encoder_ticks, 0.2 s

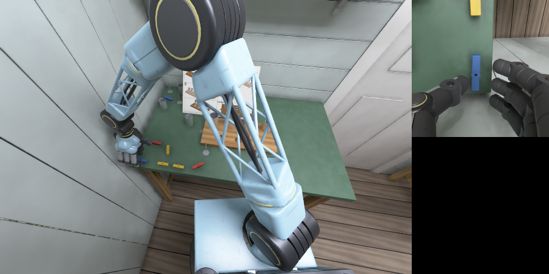R joints -36 34 22 110 -11 37 -102, 419 514 30, -6 7 -100, -96 27 8, 30, tips 0 -28 176, 30 26 178, 0 25 178, -30 26 178. Torso joints 450. Base. Camera 12 200 745, 58 -3 -82, -5 -100 0
1643,2438,2295,3296,1924,2473,890,30,0,-28,176,30,26,178,0,25,178,-30,26,178,450,0,0,2048

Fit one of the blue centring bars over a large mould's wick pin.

1644,2441,2294,3296,1923,2469,890,30,0,-27,176,30,26,178,0,24,178,-30,25,178,450,0,0,2048
